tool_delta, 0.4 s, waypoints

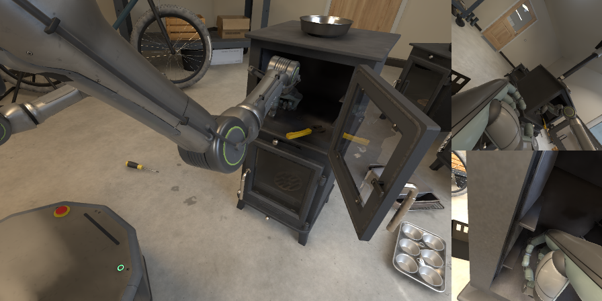R 187 414 797, -12 97 19, 60 -9 80, 0, tips 15 43 128, 29 61 129, 8 53 82, -12 49 74, -26 48 67. L -219 318 808, 81 0 -59, -59 -1 -81, 19, tips 20 -30 128, 20 -82 130, 7 -51 88, -12 -48 78, -26 -47 71. Camera 921, 2 59 81, 100 -3 0

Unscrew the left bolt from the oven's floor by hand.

R497502502500500500504t498495500i500509501m500500500r500500500l500500500 L499499501500500500501t500500500i500500500m500500500r500500499l500500499
